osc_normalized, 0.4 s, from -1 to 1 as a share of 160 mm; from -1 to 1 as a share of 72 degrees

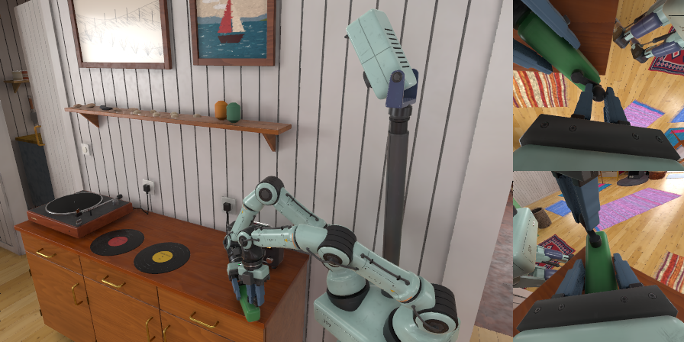R 217 -344 45, 29 85 -44, 95 -32 0, 54. L 236 -258 87, 2 18 -98, -38 91 16, 24. Camera 780 480 863, -56 -76 -32, -80 59 0

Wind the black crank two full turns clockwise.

[0.000, 0.000, 0.000, 0.000, 0.000, 0.000, 0.07, 0.153, -0.147, 0.000, -0.003, 0.008, -0.707, 1.00]
